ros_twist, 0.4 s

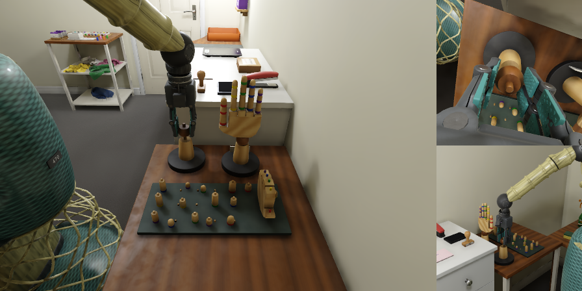R 581 80 136, 1 0 -100, 100 0 1, 38. Base. Camera 674 -525 506, 2 81 -58, 100 -1 2

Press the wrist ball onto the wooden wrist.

twist: {linear: {x: 0.000, y: 0.005, z: -0.022}, angular: {x: 0.00, y: 0.00, z: 0.00}}
gripper: {position: 0.028}
cmd_vel: {linear: {x: 0.000, y: 0.000}, angular: {z: 0.000}}
